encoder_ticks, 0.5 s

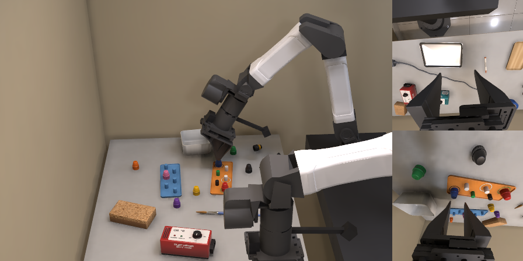R joints -9 13 123 15 85 -8, 431 -351 52, 50 1 -87, -1 100 1, 31. L joints 0 4 98 78 90 1, 306 301 190, 1 0 -100, -2 100 0, 75. Camera 469 1142 1044, 2 -85 -52, -100 0 -4
1943,2191,3445,2222,3013,1954,31,2044,2088,3160,2940,3074,2056,75

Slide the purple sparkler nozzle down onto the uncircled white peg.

2106,2281,3262,2299,3057,2023,37,2044,2088,3160,2940,3074,2056,75
